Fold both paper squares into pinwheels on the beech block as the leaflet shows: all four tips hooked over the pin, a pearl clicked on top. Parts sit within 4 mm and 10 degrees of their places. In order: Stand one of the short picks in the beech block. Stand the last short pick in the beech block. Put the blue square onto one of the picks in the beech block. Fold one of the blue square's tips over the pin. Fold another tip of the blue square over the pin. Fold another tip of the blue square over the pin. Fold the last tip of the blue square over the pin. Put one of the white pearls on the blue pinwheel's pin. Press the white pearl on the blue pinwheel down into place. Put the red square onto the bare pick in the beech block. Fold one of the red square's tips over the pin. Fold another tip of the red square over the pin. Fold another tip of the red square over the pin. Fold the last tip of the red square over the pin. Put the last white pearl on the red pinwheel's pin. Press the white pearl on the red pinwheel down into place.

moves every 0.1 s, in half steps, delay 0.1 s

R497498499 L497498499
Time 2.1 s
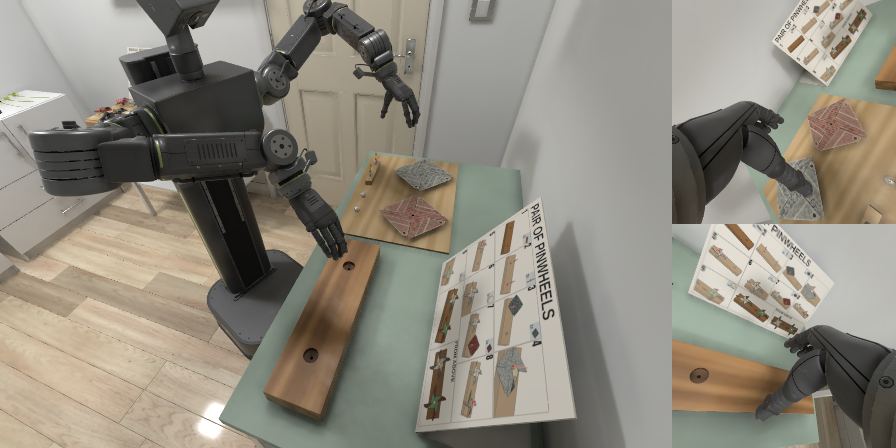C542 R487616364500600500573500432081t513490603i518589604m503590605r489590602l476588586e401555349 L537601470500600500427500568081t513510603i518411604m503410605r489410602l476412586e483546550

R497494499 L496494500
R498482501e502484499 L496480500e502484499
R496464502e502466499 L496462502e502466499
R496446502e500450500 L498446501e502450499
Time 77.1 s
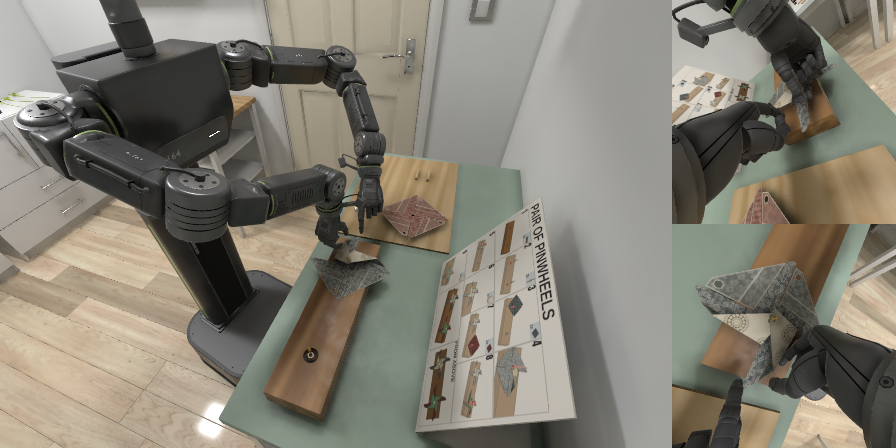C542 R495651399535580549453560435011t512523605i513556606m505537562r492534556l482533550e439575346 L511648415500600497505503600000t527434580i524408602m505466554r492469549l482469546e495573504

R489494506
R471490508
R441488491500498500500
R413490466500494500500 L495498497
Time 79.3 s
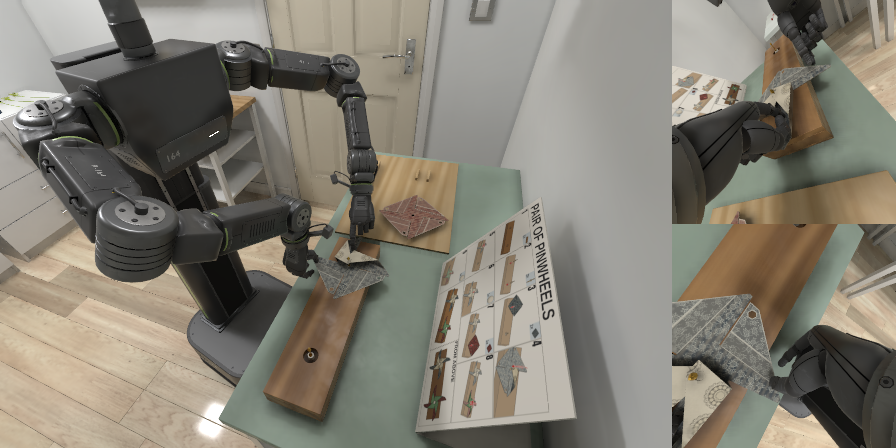C542 R476657380531580552458560432008t513525605i513554606m505537562r492534556l482533550e426574327 L505658408500600497505503600000t527434580i524408602m505466554r492469549l482469546e497578496

R522502507 L498506498
R515490505
R509480502
R506476501 Li500502501
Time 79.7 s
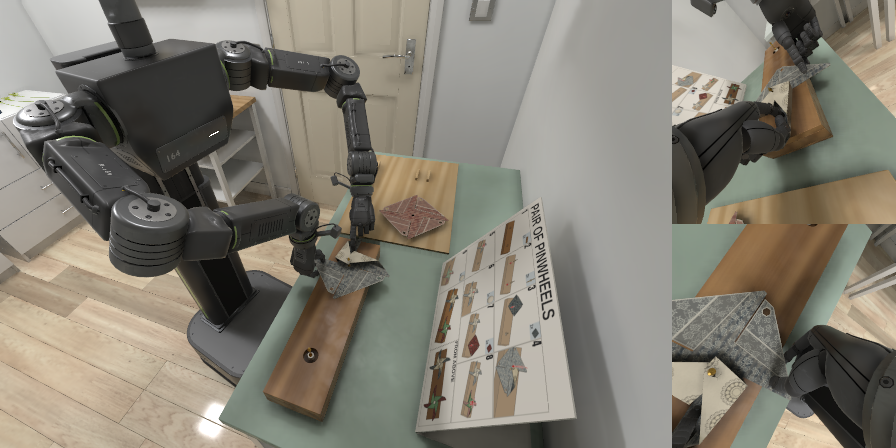C542 R479657382531580551458560432009t513525605i513554606m505537562r492534556l482533550e428574329 L505658408500600496505504600000t527434580i524407601m505466554r492469549l482469546e497578496

R504478501i500499499
R507482503
R509484504i500498499
R511488504i500497499 Li499502501
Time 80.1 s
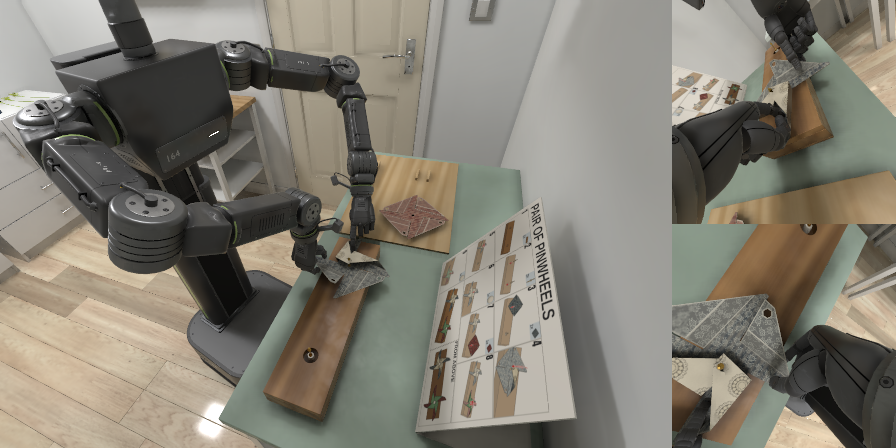C542 R481653382531580551458560432010t513525605i512557606m505537562r492534556l482533550e428572329 L505658408500600495505505600000t527434580i524407601m505466554r492469549l482469546e497578496

R509492504i500495499
R505496505 Li500503502
R498498498i501494499
R479496478498500500500i501493499
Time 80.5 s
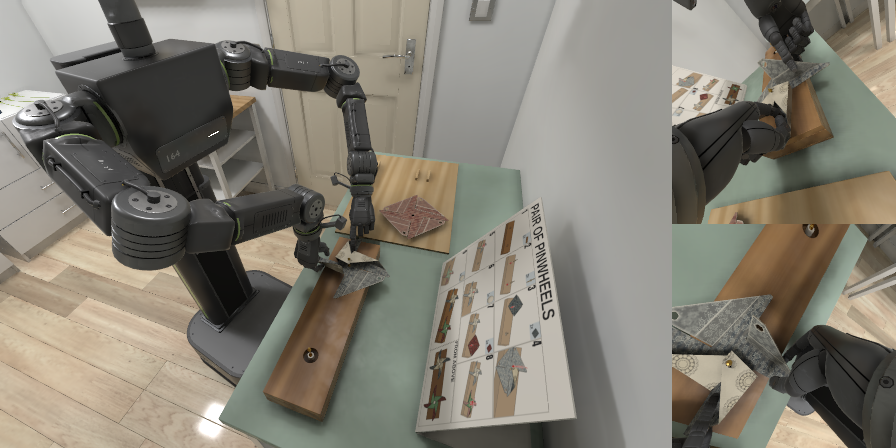C542 R482652383531580551458560432010t513525605i512557606m505537562r492534556l482533550e429572330 L505658408500600495505505600000t527434580i524407602m505466554r492469549l482469546e497578496

R460492458496500501500
R455494442496500501500i500495499 L496504501i499504501
R462498437497500503500i500499500
R483504434i500502501 Li499503501
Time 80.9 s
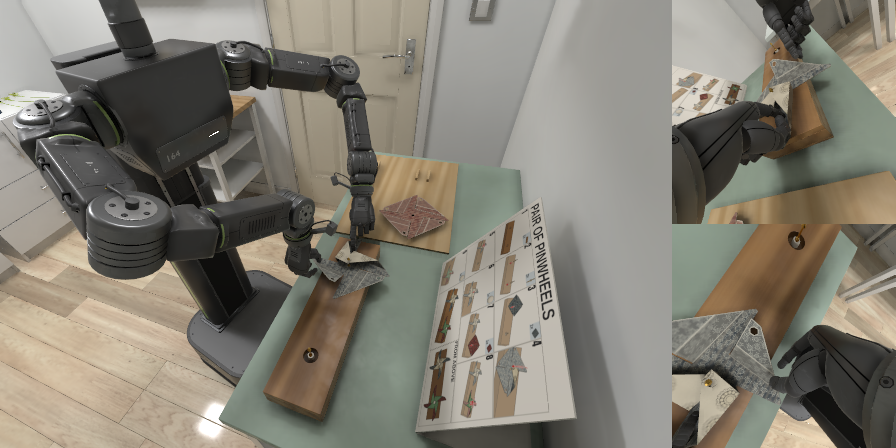C542 R476651375531581550458559431007t513525605i513550605m505537562r492534556l482533550e425570325 L505658408500600495505505600000t527434580i524408602m505466554r492469549l482469546e497578496

R505510431i500503501 Li500502500
R531516428i500503500
R547518434
R541502473505500495500e510500508
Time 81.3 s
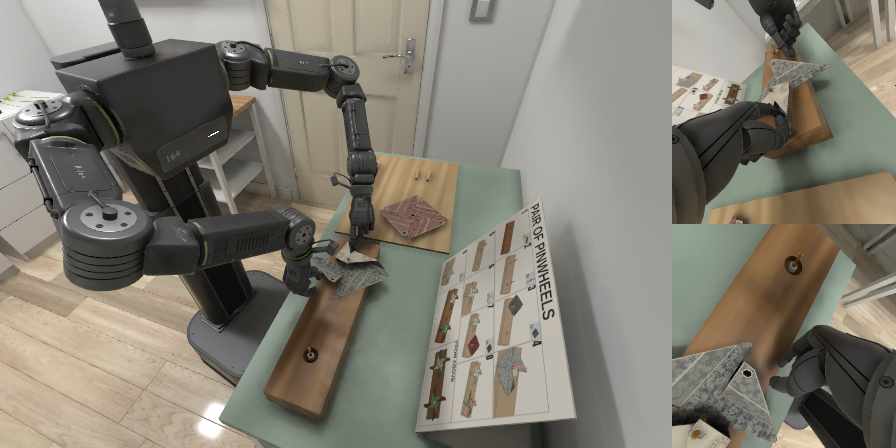C542 R480654361530582550457558430008t513525605i513553605m505537562r492534556l482533550e420571321 L504658408500600496505504600000t527434580i524407601m505466554r492469549l482469546e497578496

R528484514510500492500e505498505
R514476534516500488500e497494497 Li500504502
R509478531518500488500e492500493
R509482523516500488500e490504492
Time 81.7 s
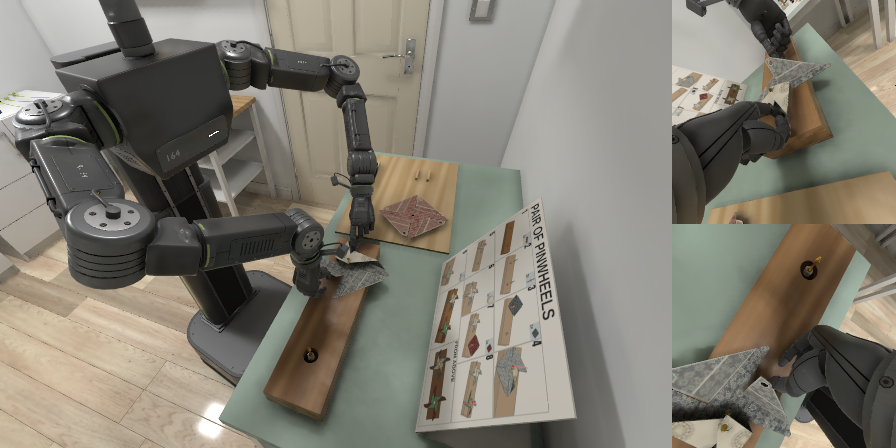C542 R484651365534575556461566435008t513525605i513554605m505537562r492534556l482533550e420570321 L504658408500600495505505600000t527434580i524407602m505466554r492469549l482469546e497578496

R511486522516500490500
R511490524515500493500
R513492524513500493500
R514502526509500494500
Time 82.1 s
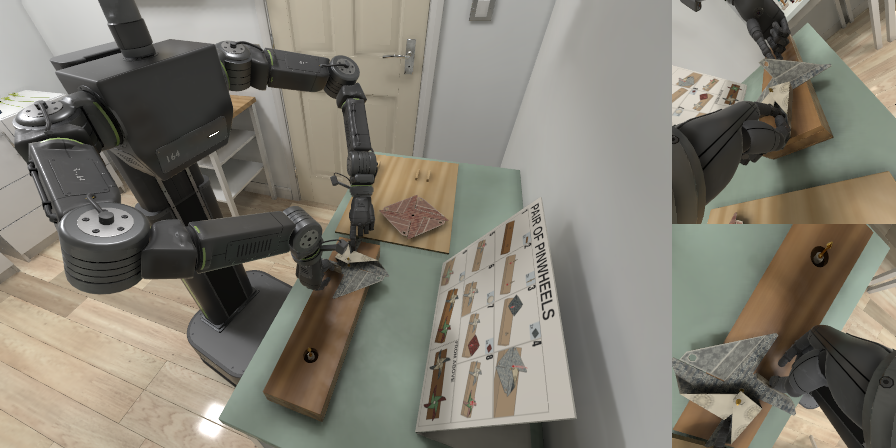C542 R487649369538568562465573442008t513525604i513554605m505537562r492534556l482533550e419571320 L505658408500600495505505600000t527434580i524407602m505466554r492469549l482469546e497578496

R514514528507500494500
R514518528505500497500
R513516524
R508508519500500500500
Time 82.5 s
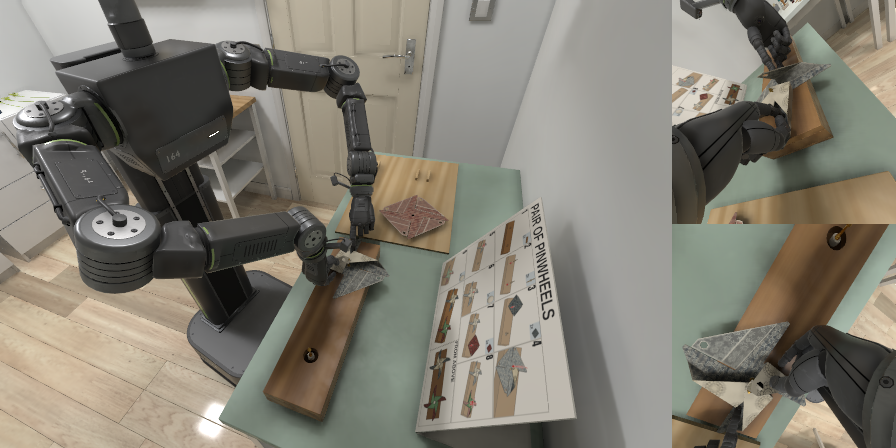C542 R489651374539565565466576444008t513525604i513554605m505537562r492534556l482533550e422575323 L505658408500600495505505600000t527434580i524407602m505466554r492469549l482469546e497578496

R507502515496500501500
R507496513493500504500
R506494511489500506500i499499500
R504494509485500507500
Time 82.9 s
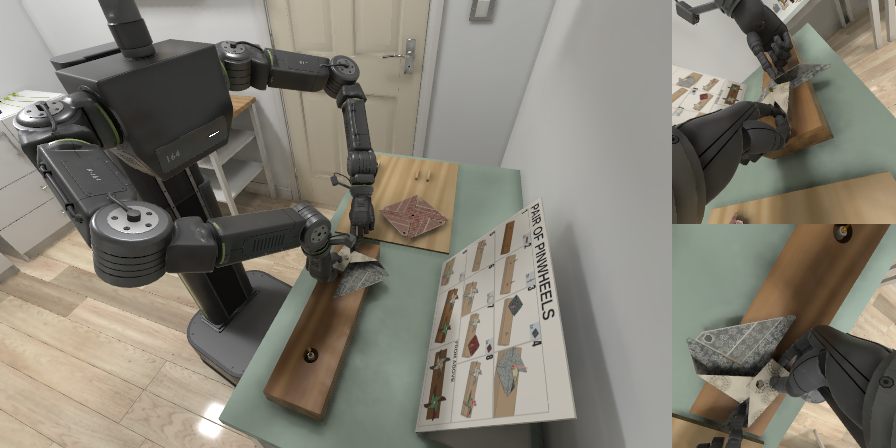C542 R491652376538568562465573442009t512525605i513555605m505537562r492534556l482533550e425574326 L504658408500600495505505600000t527434580i524408602m505466554r492469549l482469546e497578496

R502498508484500510500
R501502506484500510500
R501504504484500510500 Li499504501
R498508498484500510500
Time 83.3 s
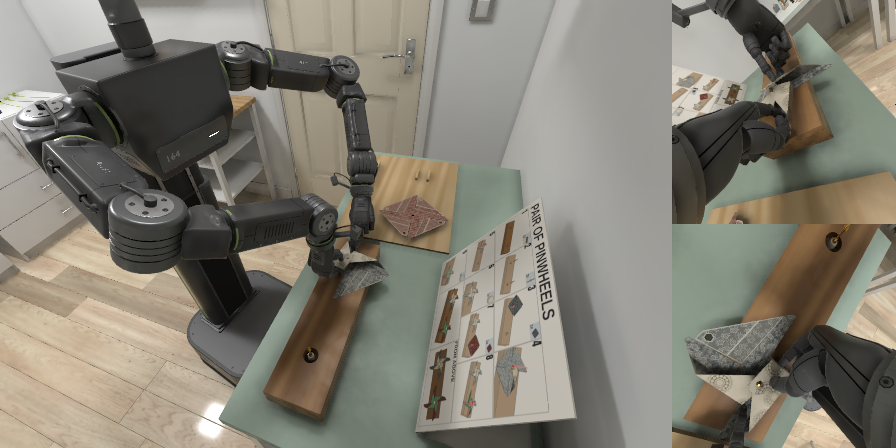C542 R491652377533576555461565435008t512525605i513554605m505537562r492534556l482533550e429572331 L504658408500600495505505600000t527434580i524408602m505466554r492469549l482469546e497578496

R495510495485500507500i500499500
R495508495
hold
hold
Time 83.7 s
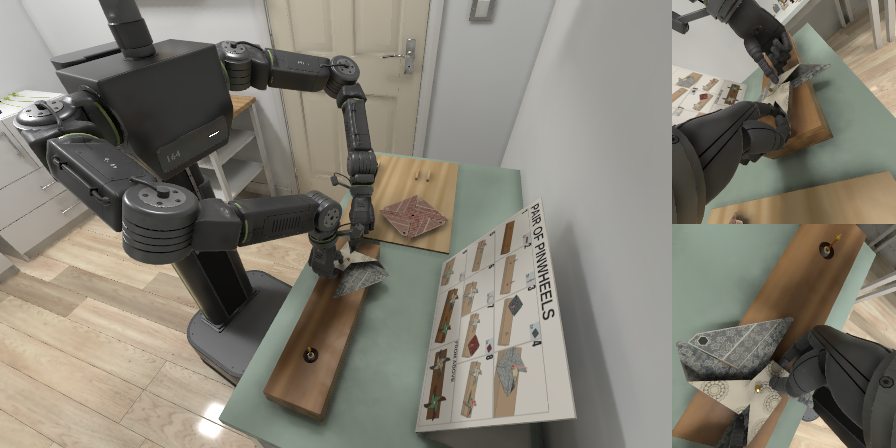C542 R491654376531581550459559431008t512524605i513553605m505537562r492534556l482533550e431572333 L504658408500600495505505600000t527434580i524407602m505466554r492469549l482469546e497578496

hold
Ri500501500
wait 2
R493498495502500500500t501499500i500502500 L498494500i500505502
R489496494504500499500 L498484502
R473488500 L502470508
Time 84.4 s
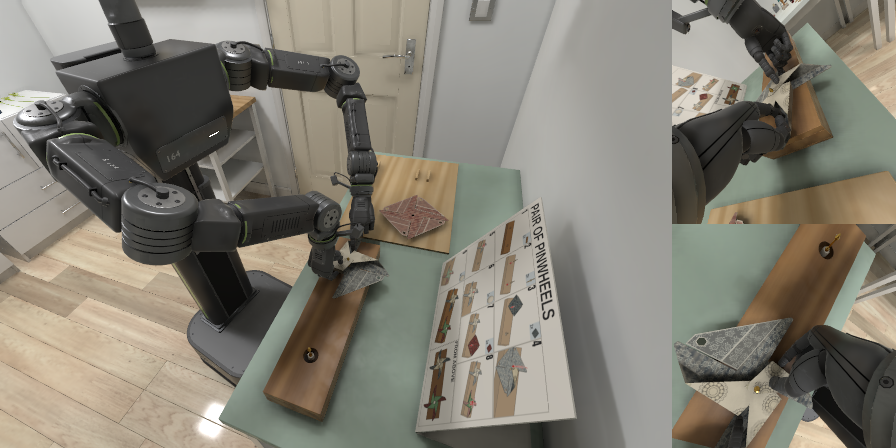C542 R490653376531580551459560431010t513523605i513555605m505537562r492534556l482533550e431572332 L505657408500600496505504600000t527434580i524410603m505466554r492469549l482469546e497578497

R461482511t500499500 L507458513i500500501
R456482532 L511456524i500497499
R463488553 L515460531i500497498
R479496562 L517472533
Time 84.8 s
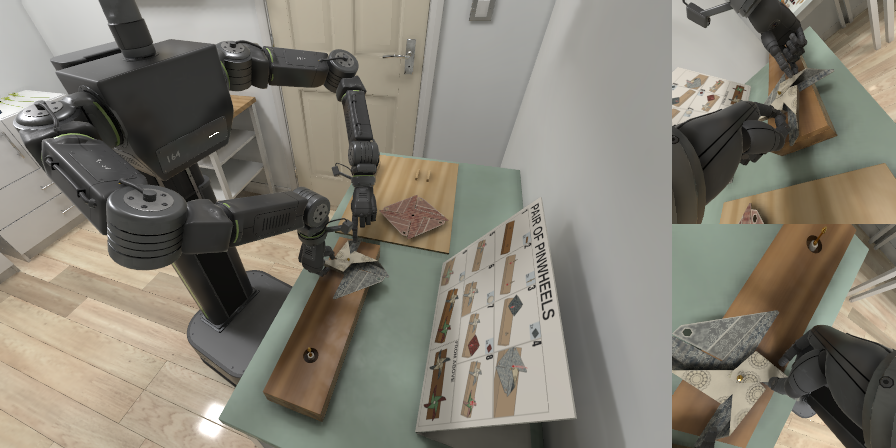C542 R484651381531580551459560432011t513523605i513556605m505537562r492534556l482533550e429570330 L507650412500600497505503600000t527434580i524410603m505466554r492469549l482469546e495574501

R494500559 L514482528i500498499
R510500555 L508492517
R520500553
R527498549
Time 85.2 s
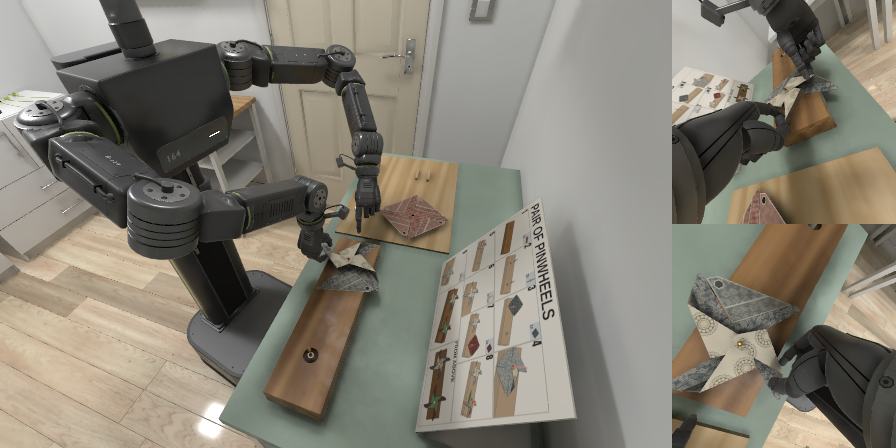C542 R484651390531580551459560431011t513523605i513556605m505537562r492534556l482533550e433571334 L509648416500600496505504600000t527434580i524408602m505466554r492469549l482469546e494573504

R532498544
R534500533
R532500526
R528498516
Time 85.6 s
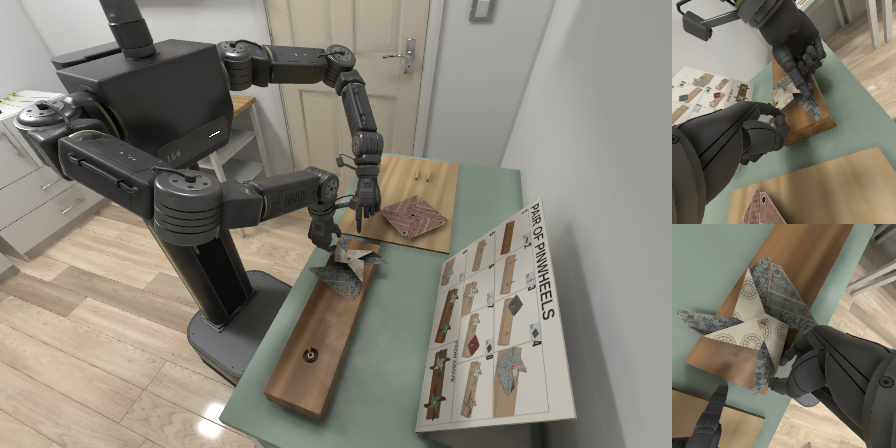C542 R491651398531580551458560431011t513523605i513556605m505537562r492534556l482533550e438574344 L509648416500600497505503600000t527434580i524408602m505466554r492469549l482469546e494573504

R521498510 L498498498
R511498504
R502498502
R489494506
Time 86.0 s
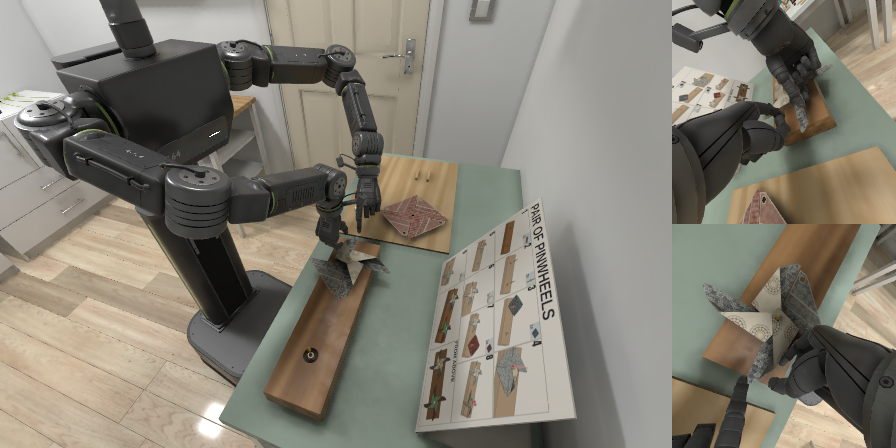C542 R494651400531580551459560432011t513523605i513556605m505537562r492534556l482533550e440574347 L509648416500600497505503600000t527434580i524408602m505466554r492469549l482469546e494573504

R471490508
R440490489
R414492464500498500500e467480435 L495500497
R397494443e451478417 L486504485
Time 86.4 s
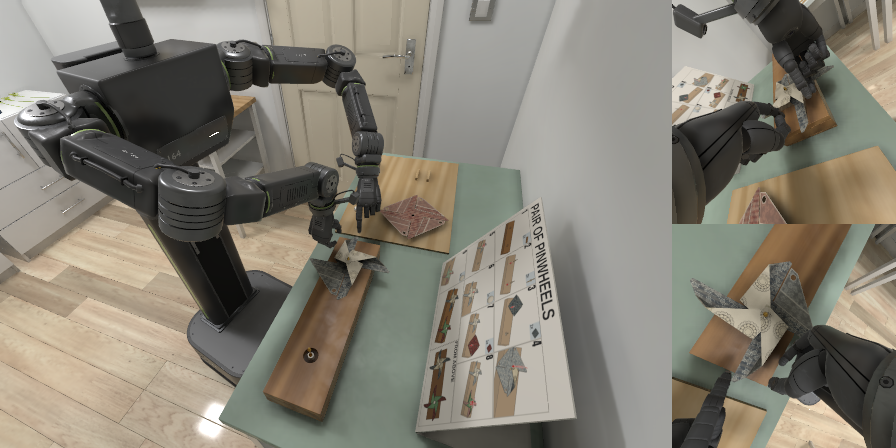C542 R486650398531580551459560431011t513523605i513556605m505537562r492534556l482533550e437572340 L509648416500600497505504600000t527434580i524408602m505466554r492469549l482469546e494573504

R399498430e442478414 L478510472
R426508414500498500500e437486420 L474520467
R457516405e443492435 L477526468
R482514428 L482528475e510512471
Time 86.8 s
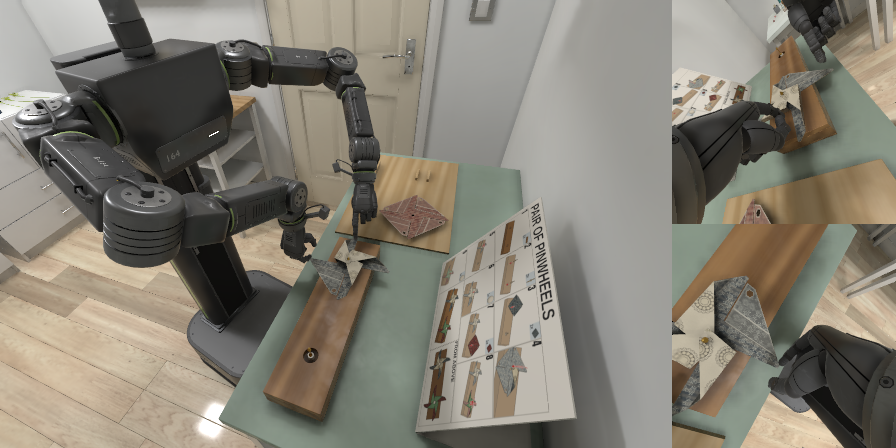C542 R472650384531580552460561431011t513523605i513556605m505537562r492534556l482533550e426569326 L506651410500600497505503600000t527434580i524408602m505466554r492469549l482469546e496575500

R492508463 L488526482
L492516492
R498500498
hold
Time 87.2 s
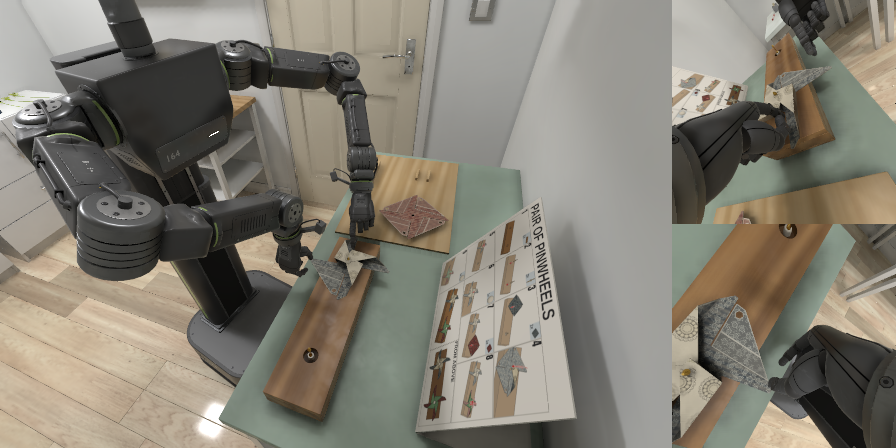C542 R471652379531580552460560431011t513523605i513556605m505537562r492534556l482533550e424568324 L504655408500600497505503600000t527434580i524408602m505466554r492469549l482469546e497576497

hold
hold
R508516498500492502500t500502500i500498500 L492506500
R516532499500484502500r500500499 L486514503
R523536501 L488518503
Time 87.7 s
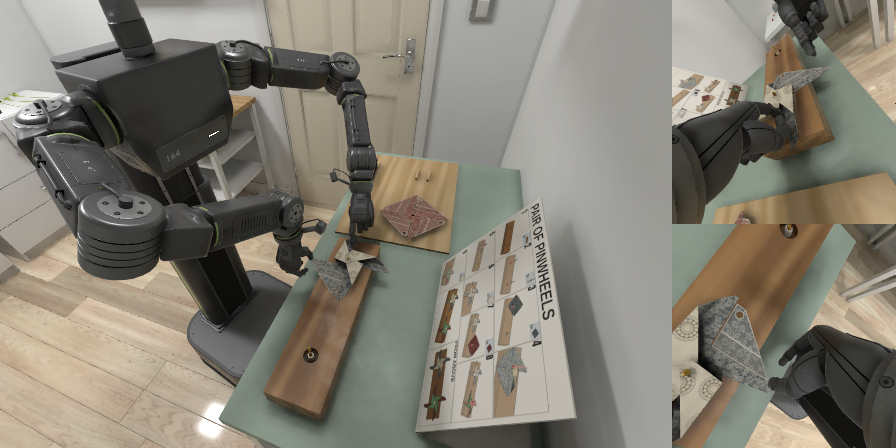C542 R472653379529580553461560430010t513523605i513555605m505537562r492534556l482533550e425570325 L504656408500600497505503600000t527434580i524408602m505466554r492469549l482469546e497577497

R524528505500492500500 L492516502
R524514509 L496510501
R523502511 L498506500
R514490509 L498504500500502500500
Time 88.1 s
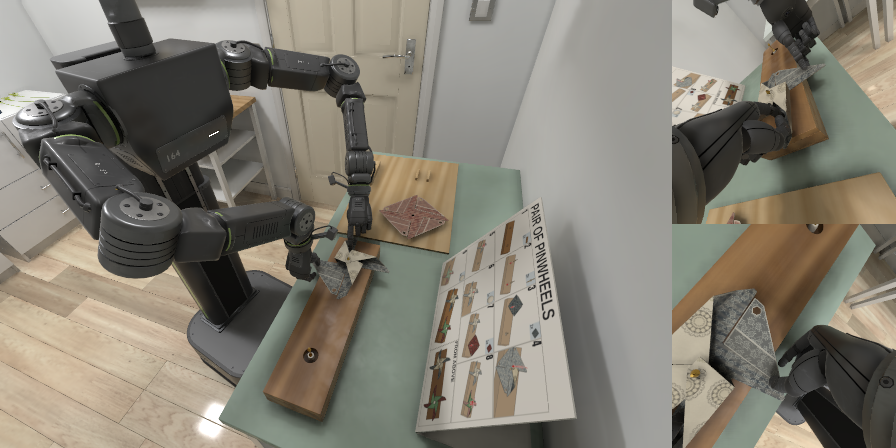C542 R477658380525580554465560428008t513525605i513554605m505537562r492534555l482533550e428573329 L503658409500600496505504600000t527434580i524407601m505466554r492469549l482469546e496578497

R507482503 Li500502501
R504478501
R506478501
R511480502 Li501503501
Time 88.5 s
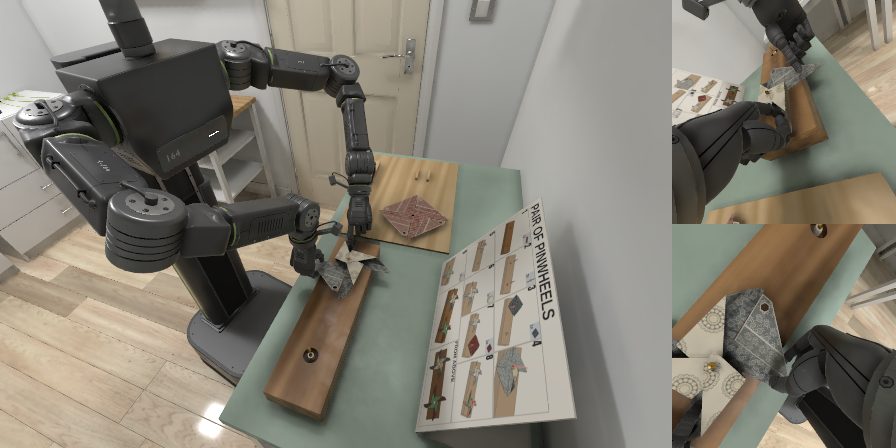C542 R479655381526580554465560428009t513525605i513555606m505537562r492534555l482533550e428571329 L503658408500600495506505600000t527434580i524406601m505466554r492469549l482469546e496578497

R515484501
R515488503i500497499 Li501503502
R511492506i500496499 Li501503502
Ri500495499
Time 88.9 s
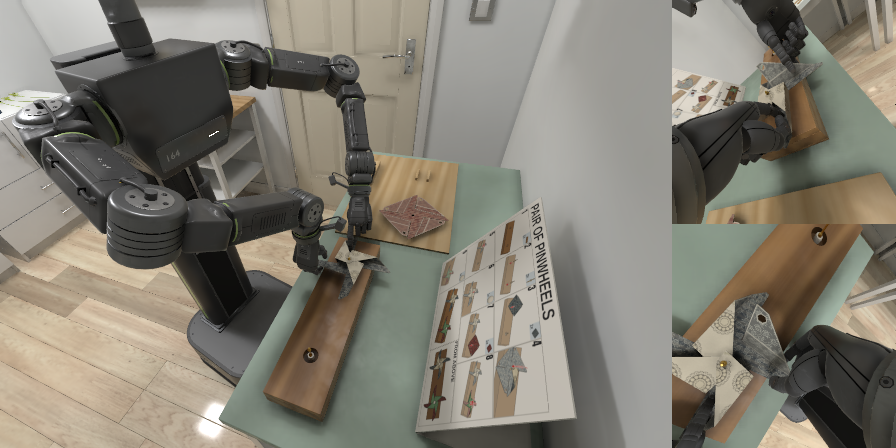C542 R482653381525580554465560428010t513525605i512556606m505537562r492534555l482533550e429570330 L503658408500600495506505600000t527434580i524407602m505466554r492469549l482469546e496578497

R498498498
R478496476i500495499 Li500504501
R463494451498500500500
R460494437496500501500
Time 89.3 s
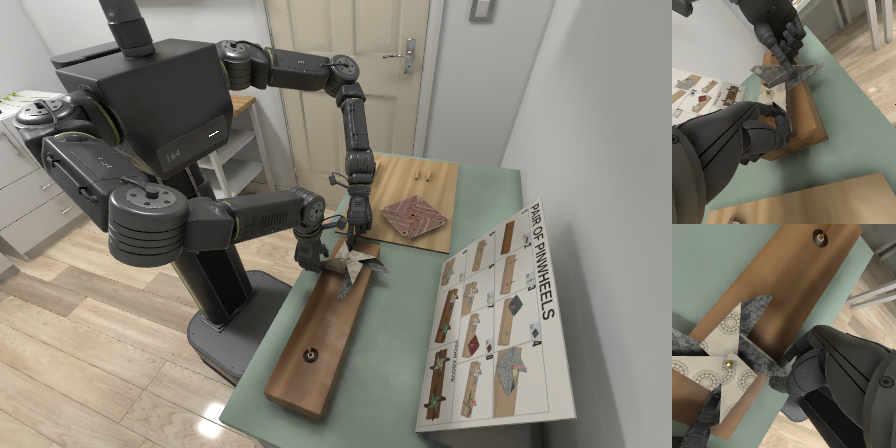C542 R480652379526580554465560428008t513525605i513552605m505537562r492534555l482533550e427569327 L503658408499600495506505600000t527434580i524407602m505466554r492469549l482469546e496578497

R469498433495500503500i500502500 Li500503501
R489504433
R512510432
R536516433
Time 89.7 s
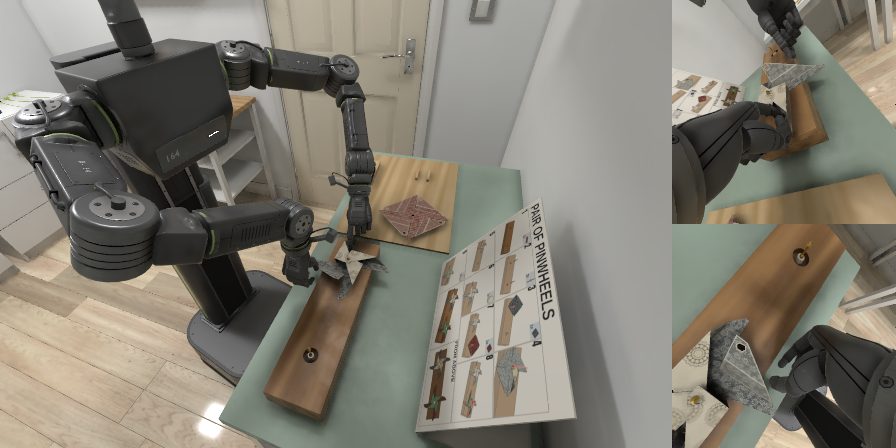C542 R476652367525582552464558426008t513525605i513553605m505537562r492534555l482533550e421568321 L503658408500600495506505600000t527434580i524407602m505466554r492469549l482469546e496578497

R553518441500500498500
R544502478507500494500
R526482517513500493500 Li500504501
R511472532518500490500
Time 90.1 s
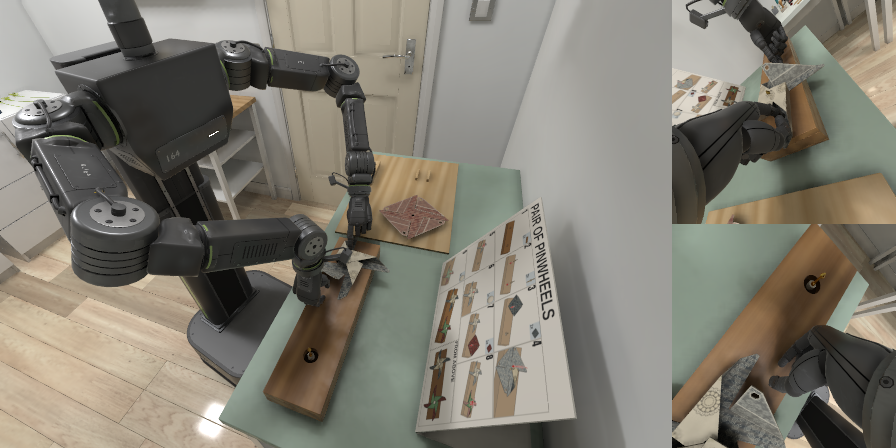C542 R484654360525580554465560428008t513525605i513553605m505537562r492534555l482533550e422570322 L503658408499600495506505600000t527434580i524407602m505466554r492469549l482469546e496578497

R504474530518500490500
R505480523518500490500
R507486521517500492500
R509490523515500493500
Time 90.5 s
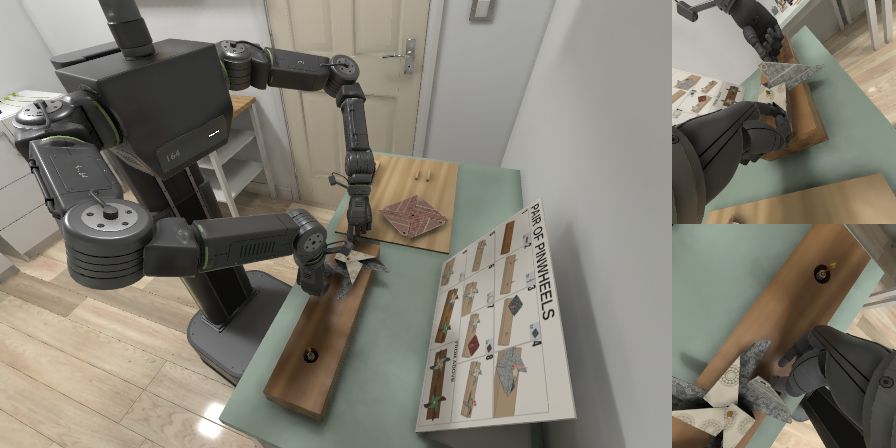C542 R486650365530572562469569435008t513525605i513553605m505537562r492534555l482533550e420571321 L503658408500600495506505600000t527434580i524407602m505466554r492469549l482469546e496578497

R511492524513500493500
R512504528511500494500e508508508
R513514532509500496500
R513518530
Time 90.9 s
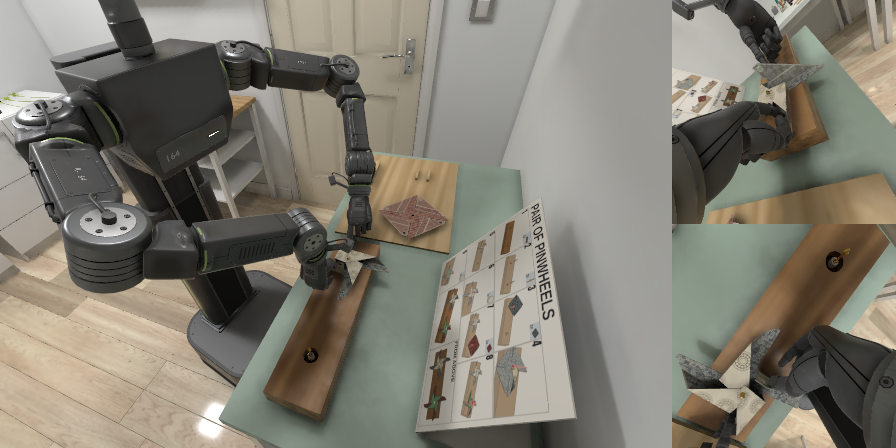C542 R488649370533566568471575441008t513525605i513553605m505537562r492534555l482533550e421572322 L503658408500600495506505600000t527434580i524407602m505466554r492469549l482469546e496578497

R510516526504500499500
R507510521t499500500
R506506517498500500500 Li500504502
R505500513492500502500
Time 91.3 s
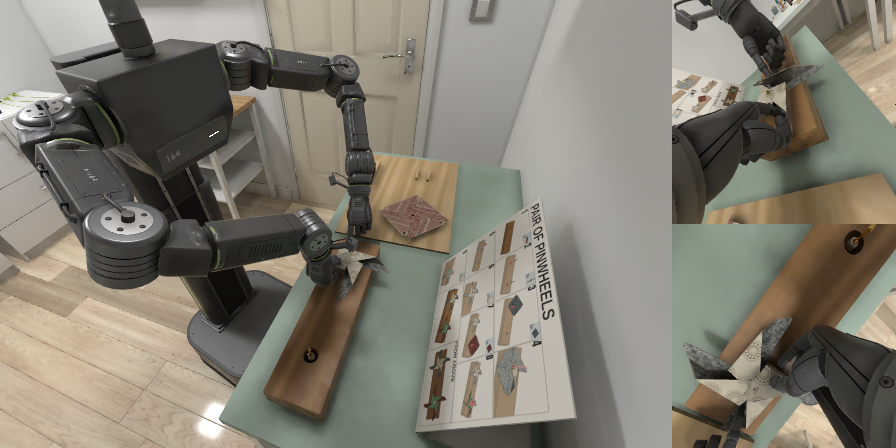C542 R491652375533564569472577442008t513525605i513553605m505537562r492534555l482533550e423574325 L503658408500600495506505600000t527434580i524407602m505466554r492469549l482469546e496578497

R504496509487502505500
R502494508485500507500
R502496508483500508500
R502500508483500508500
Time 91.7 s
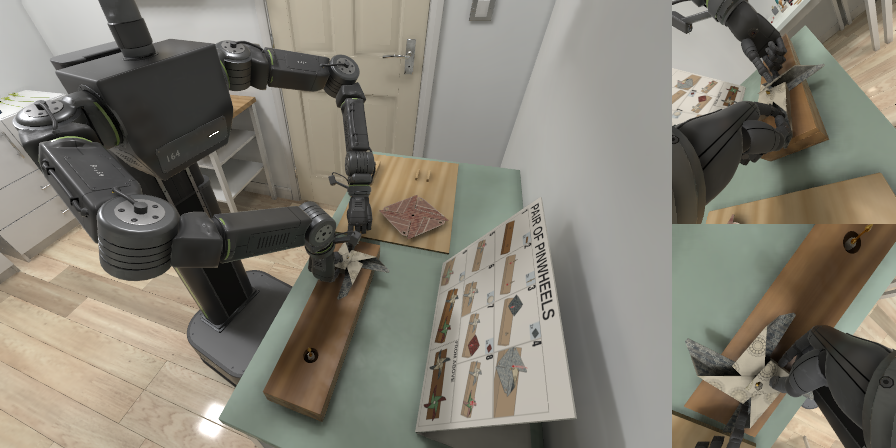C542 R491652376531570564469571437008t512525605i513554605m505537562r492534555l482533550e427572328 L503658408500600495506505600000t527434580i524407602m505466554r492469549l482469546e496578497

R499504504483500508500i499500501
R498508498483500508500 Li500504501
R494508493485500507500
R494506493491500504500
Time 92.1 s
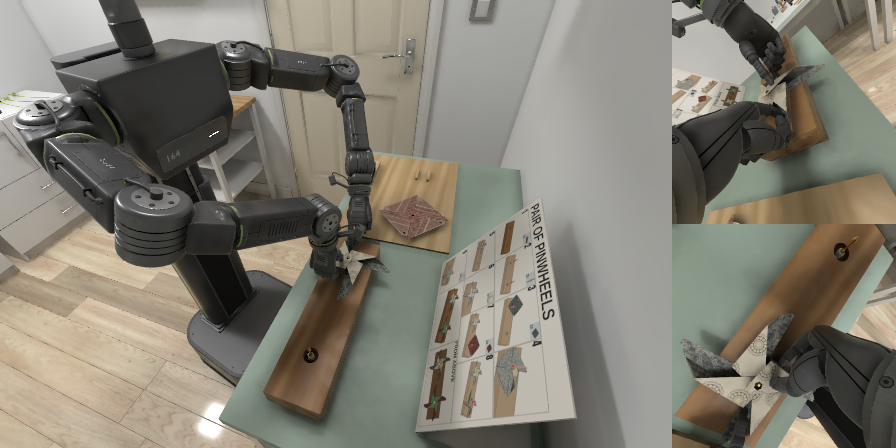C542 R492653377527577557466564431009t512525605i512554606m505537562r492534555l482533550e430571332 L503658408500600495506505600000t527434580i524407602m505466554r492469549l482469546e496578497

Ri500501500
R497502497498500500500
R498500498t501501500
Ri500500499
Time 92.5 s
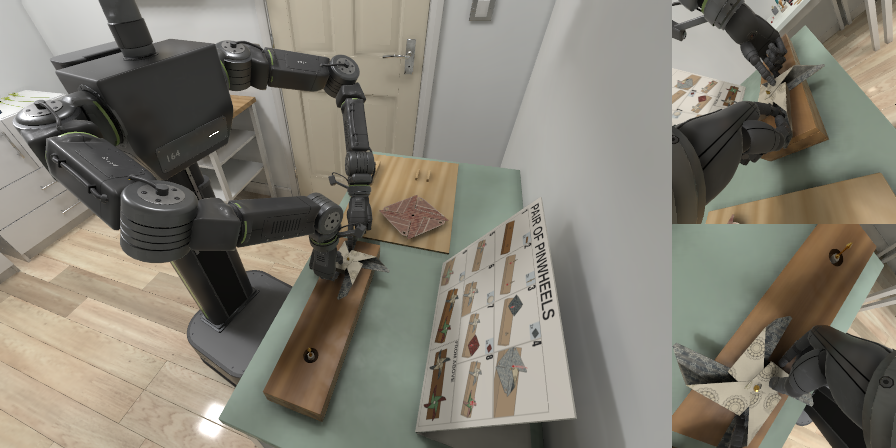C542 R491653376526580554465560428010t512524605i513555606m505537562r492534555l482533550e431571333 L503658408500600495506505600000t527434580i524407602m505466554r492469549l482469546e496578497

Rt501502499
Ri500499499
Li499505502
hold
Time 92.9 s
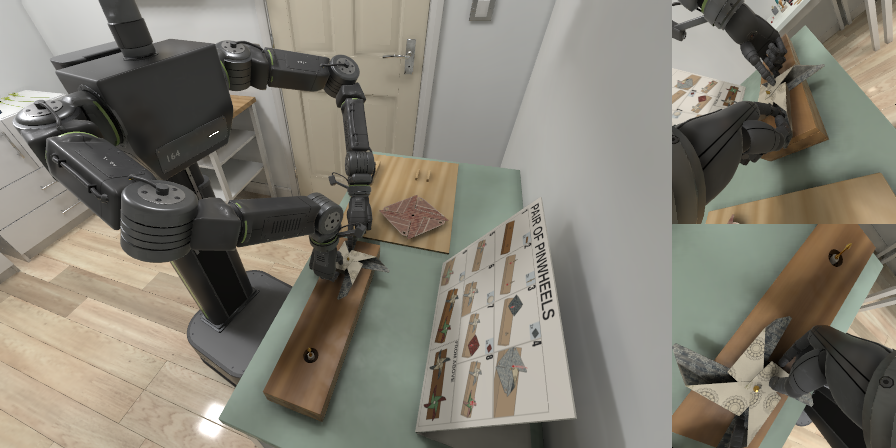C542 R491653376526580554465560428009t513524604i513554605m505537562r492534555l482533550e431571333 L503658408500600495506505600000t527434580i524407602m505466554r492469549l482469546e496578497

hold
Rt501502500
hold
R498502498t500502500
hold
hold
Rt500503500
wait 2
R496500499t501502500i500502501 L498494502i500505501
R490496494 L498482502
R484488483t501502499 L502466508i500504501
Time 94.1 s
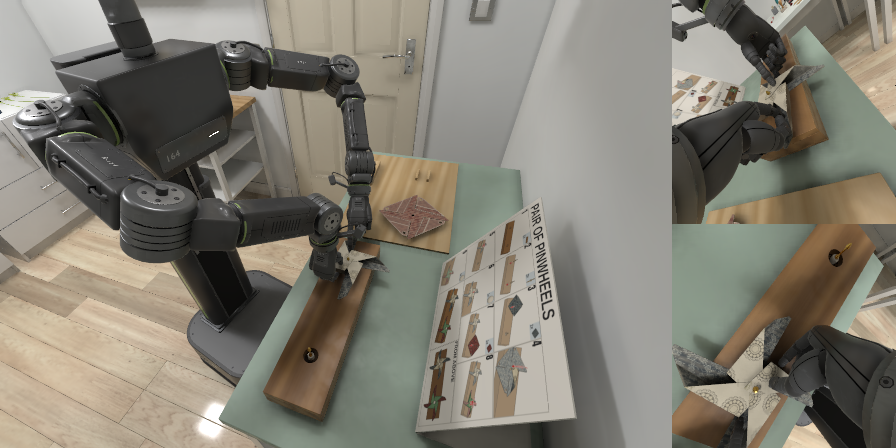C542 R491653375526580554465560428010t513523605i513555606m505537562r492534555l482533550e431571332 L503657409499600496506504600000t527434580i524411603m505466554r492469549l482469546e496577497

R474478475 L505452513i500501500
R452470478t500500499 L509440525i500497499
R430468487502500500500t500498500 L512436534i500496499
R417468494t499498500 L515442540
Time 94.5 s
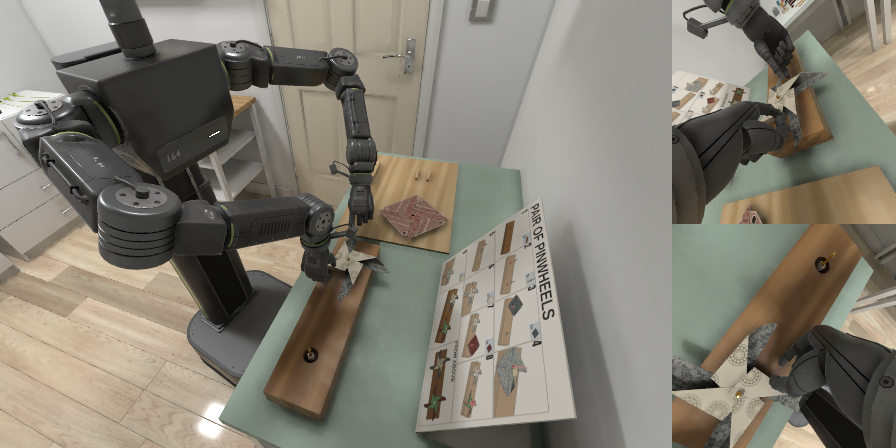C542 R485650372526580554465560428009t513525604i513556606m505537562r492534555l482533550e428568328 L504649412500600496506504600000t527434580i524411602m505466554r492469549l482469546e496574501

R419470495 L514454536i500498500
R442480496 L509472523
R471490498 L505488511
hold
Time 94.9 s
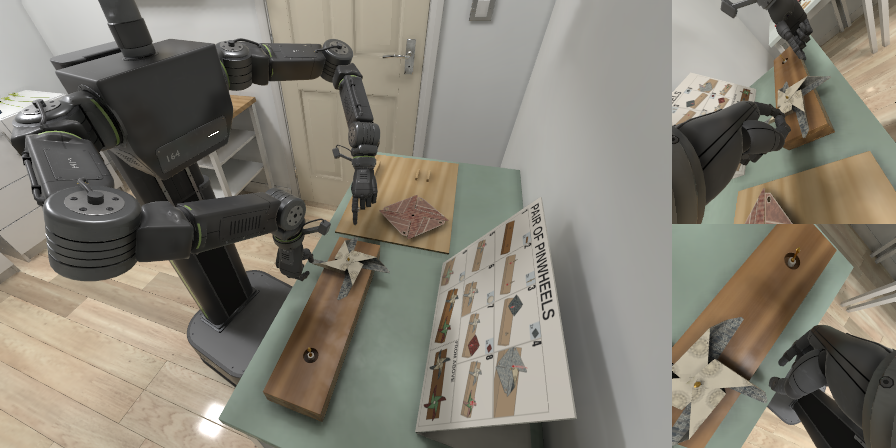C542 R473645371526580554465560428010t513523604i513556606m505537562r492534555l482533550e420564319 L507642418500600496506504600000t527434580i524408602m505466554r492469549l482469546e493570508

hold
hold
hold
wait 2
Lt500501502
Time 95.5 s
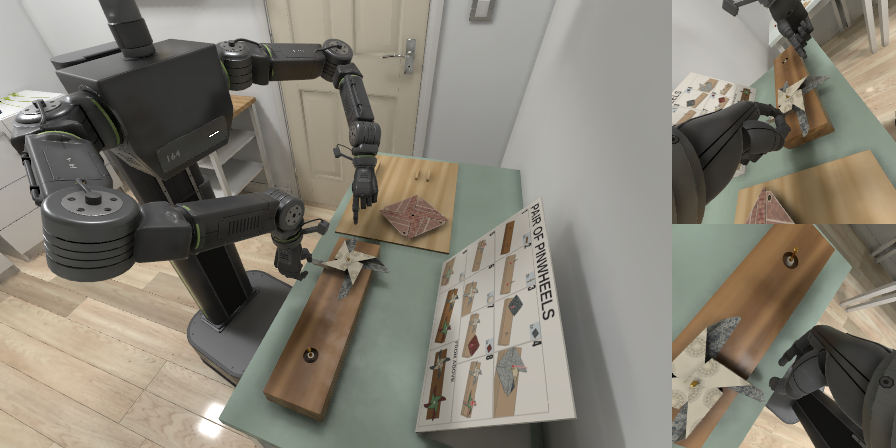C542 R473645371526580554465560428010t513523604i513556606m505537562r492534555l482533550e420564319 L507642418500600496506504600000t527434580i524408602m505466554r492469549l482469546e493570508

Lt499513514i499501501m500502511
Lt495537525i497502502m499492535r500500501
Lt490560523i496503502m500465548r500499504l501500501
Lt487561510m500445537l501499503
Lt489543499m501457516
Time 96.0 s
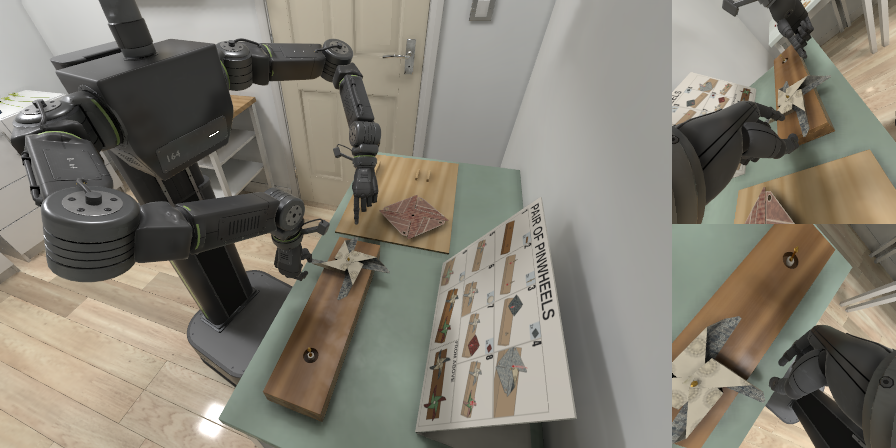C542 R473645371526580555465560428010t513523604i513556606m505537562r492534555l482533550e420564319 L507642418500600496506504600021t523467604i521409604m504459589r492468551l482469546e493570508

Lm501474502l500499502
Lr500499501
Ll500500501
R495498495t500501500i500498499 L497498505500498500500t500494501i500502501m500502500r500499502
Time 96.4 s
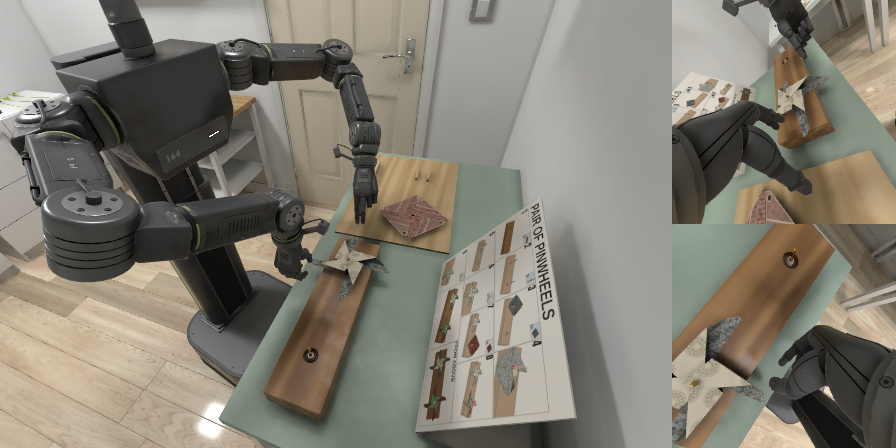C542 R473645371526580555465560428010t513523604i513556606m505537562r492534555l482533550e420564319 L507642418500600496506504600081t513510603i520411604m505411606r492467554l482468549e493570508

R475494460500502500500t501505499i501492498 L496502538502490500500t500488501i500508501m500509500l500500501
R449486417500504500500t500501501i500499500e432476451 L494506577502480500500t500485501i500512501m500511500
R430482388500506498500t501508498i501492498 L493508606504472499500t500488500i500512500m500511500
R424478377500508498500t499499501i499503501 L490508615504470499500t500489500i500511500m500512500
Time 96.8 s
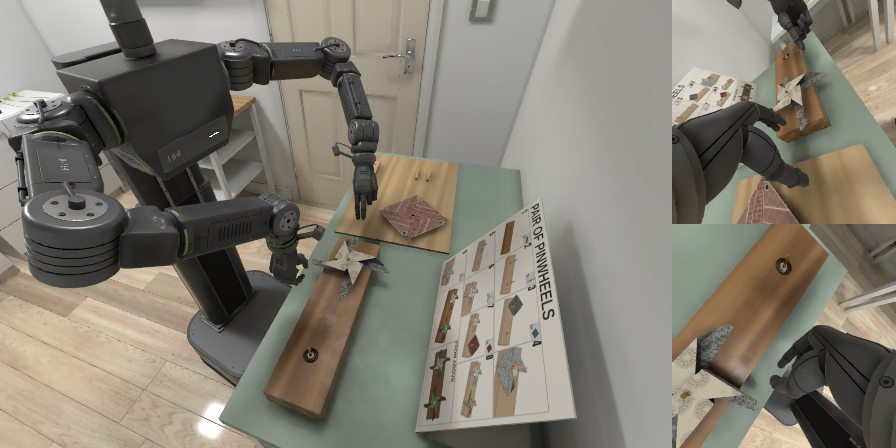C542 R469644365526580554464560429005t513526604i513551605m505537562r492534555l482533550e414562315 L507642424500600497501503600067t513499605i520419606m505419605r492467555l482468550e490569513

R424480377500508500500 L491520608504474499500t500487500i500511500m500512500
R425482375498506502500t499496501 L494538593504478499500t500492500i500512500m500512500
R427482375498506500500t500498500 L497552562504484501500t500495500i500511500m500510500
R428484379500506500500e387484480 L499558531t500497500i500505500m500505500
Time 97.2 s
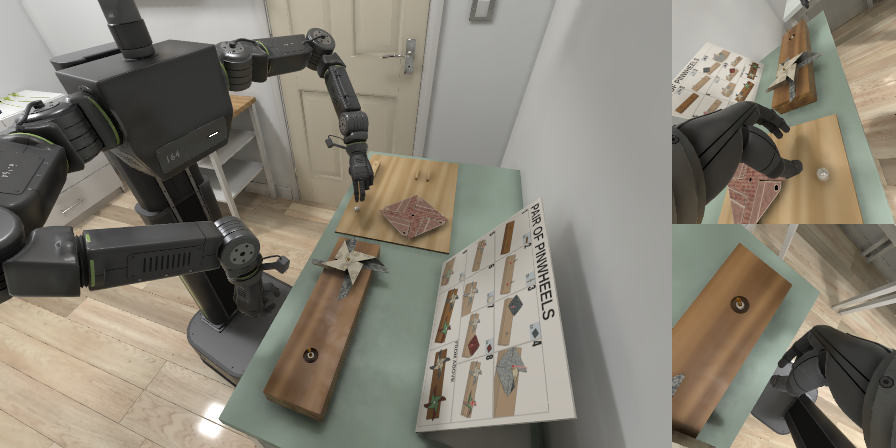C542 R454640339530580553461560430007t512525605i513553605m505537562r492534555l482533550e387558304 L506647445501600499482501598037t513485605i520436606m505435606r492466555l482468550e478565527

R433504392500506500500 L498542511t500497500i500503500m500503500
R443532410500506500500 Lt501488498i499507499m500507498r500500499l500500499
R466556446 Lt500499500i500501500m500501500r499500500l501500500
R487566480 Lt500501500
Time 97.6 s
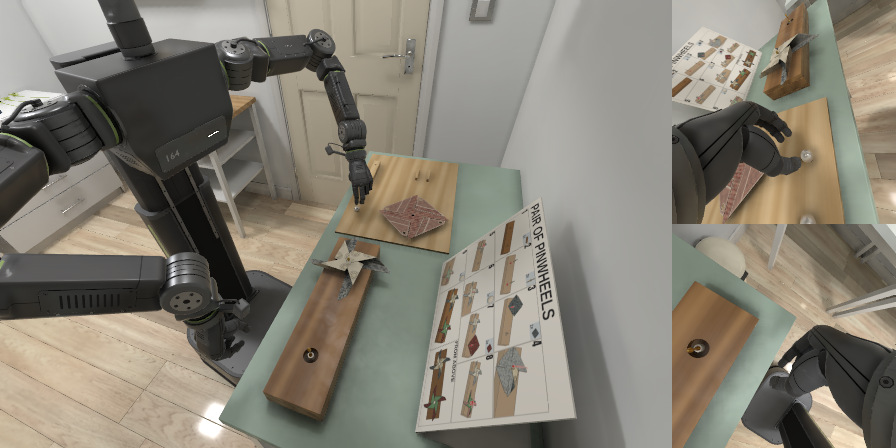C542 R443643321532579552459561432008t512525604i513553606m505537562r492534555l482533550e373558302 L506654447500600500480500598022t513477604i519443605m505443605r492466555l482468550e479566525

R500552502 Lr500500501
L500500500
hold
hold
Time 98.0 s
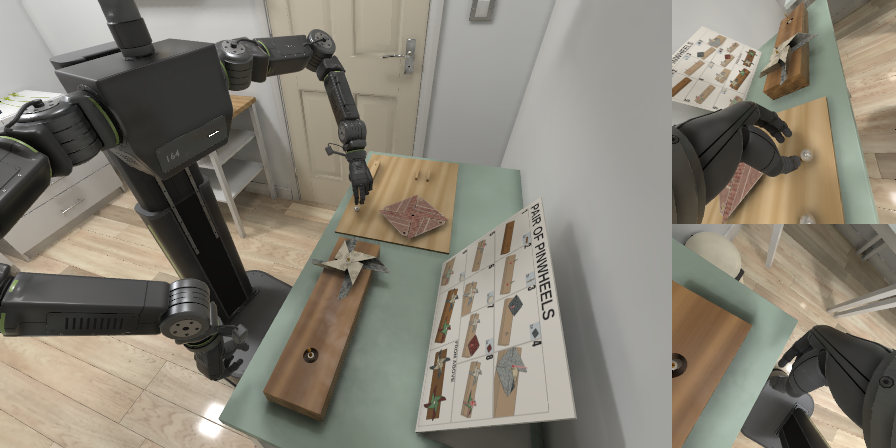C542 R443651320532580552458561432008t512525604i513553606m505537562r492534555l482533550e376561303 L506654447500600500480500598028t513481604i520440605m505440606r492467556l482468550e479566525

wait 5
R498498500
hold
hold
L498510502
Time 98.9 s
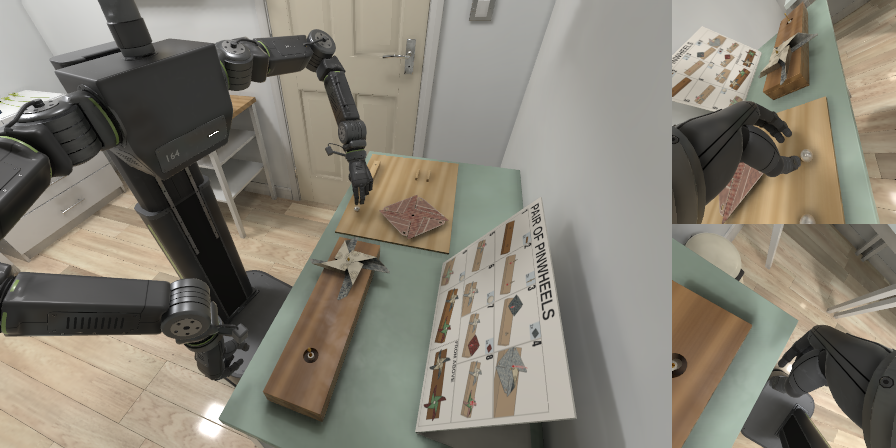C542 R443651320532580551458560432008t512525604i513553606m505537562r492534555l482533550e376561303 L506654447500600500480500598028t513481604i520440606m505440606r492467556l483468550e479566525

L497524505
L497538503
L498546502
L498542500
